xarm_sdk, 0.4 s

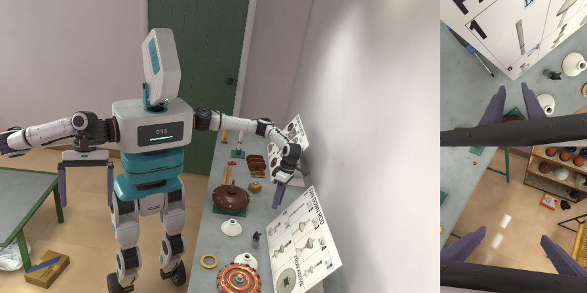R 424 -349 319, 39 -12 -91, -34 -94 -3, 128. L 493 411 139, 8 -13 -99, 49 -86 15, 37. Base. Camera 1314 -445 1024, -74 47 -48, 48 87 11
right.set_servo_cartesian([424.3, -348.8, 319.0, -178.4, -24.1, -20.4])
right.set_gripper_position(850)
left.set_servo_cartesian([493.4, 411.2, 139.4, 171.2, 0.0, 29.9])
left.set_gripper_position(244)
base.move(0.0, 0.0, 0.0)

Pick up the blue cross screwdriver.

right.set_servo_cartesian([424.5, -348.5, 319.8, -178.4, -24.1, -20.3])
left.set_servo_cartesian([486.4, 504.2, 131.6, 169.8, -0.1, 44.7])
